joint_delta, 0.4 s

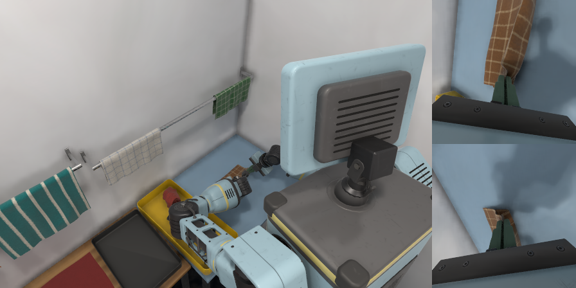R joints 36 25 -37 88 31 -66 -75, 540 -177 45, 47 23 -85, -82 -25 -52, 2. L joints 73 12 -101 87 29 -70 16, 490 5 47, 55 -3 -84, -82 -23 -53, 2. Torso joints 511. Base. Camera -122 456 1099, 60 -39 -70, -52 -85 2

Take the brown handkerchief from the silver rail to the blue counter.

R453526501541490517513502 L473493489521466478533502 B500500500
